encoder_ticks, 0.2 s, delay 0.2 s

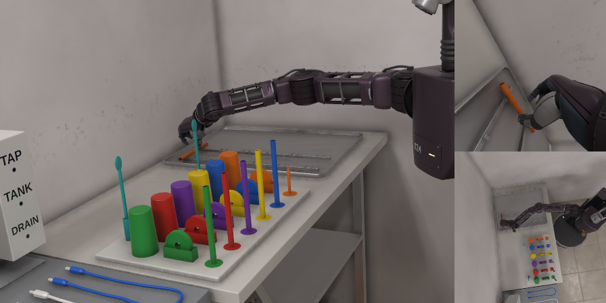R joints 88 58 -98 50 42 -59 44, 566 -611 51, -14 -47 -87, 76 -62 21, 17, tips 13 19 104, 13 60 105, 6 37 62, -8 34 56, -18 32 50. Torso joints 524. Base. Camera 765 1157 555, -16 -94 -29, -98 20 -9
3054,2712,935,2622,2521,1380,2549,17,13,19,104,13,60,105,6,37,62,-8,34,56,-18,32,50,524,0,0,2048

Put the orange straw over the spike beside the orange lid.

3029,2671,926,2539,2490,1417,2557,17,13,19,104,13,60,105,6,37,62,-9,34,55,-18,33,50,524,0,0,2048
